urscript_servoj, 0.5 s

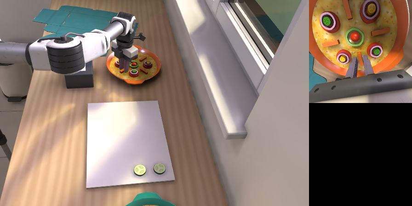R joints 14 99 -102 89 -80 79 23, 730 275 39, -1 -1 -100, 76 -65 0, 18. Torso joints 598. Base. Camera 802 -685 815, 6 70 -71, 100 1 10
servoj([0.2401, 1.7346, -1.7833, 1.5494, -1.3950, 1.3729, 0.4063])
rq_move(213)
set_torso([0.598])
set_base([0.000, 0.000, 0.0000])

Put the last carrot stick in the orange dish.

servoj([0.3152, 1.8791, -1.6443, 1.6394, -1.2657, 1.4861, 0.4321])
rq_move(120)
set_base([0.000, 0.000, -0.0001])
